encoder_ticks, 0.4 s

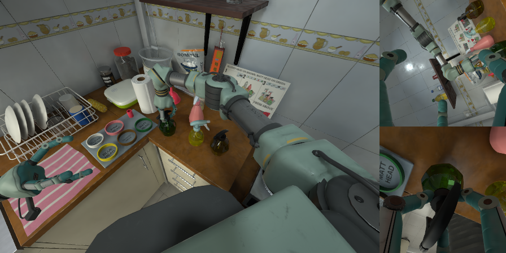R joints 81 11 -91 47 -125 98 -24, 646 -119 132, 1 0 -100, -87 -49 0, 32, tips 0 -24 146, 21 11 146, -20 13 146. L joints 27 70 -42 108 -34 63 65, 399 200 299, 8 -100 0, 0 0 -100, 121, tips 0 68 147, 59 -34 147, -59 -34 147. Torso joints 500. Base. Head -22 49. Camera 97 -27 673, 61 -25 -75, -38 -92 0
2973,2175,1016,2578,626,3168,1780,32,0,-24,146,21,11,146,-20,13,146,2352,2840,1574,3281,1657,2769,2786,121,0,68,147,59,-34,147,-59,-34,147,500,0,0,2048,1794,2602

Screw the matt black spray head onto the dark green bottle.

2945,2172,1079,2573,550,3204,2420,17,0,-7,139,0,2,135,2,-1,134,2352,2839,1574,3281,1657,2769,2787,121,0,68,147,59,-34,147,-60,-35,147,500,0,0,2048,1794,2602
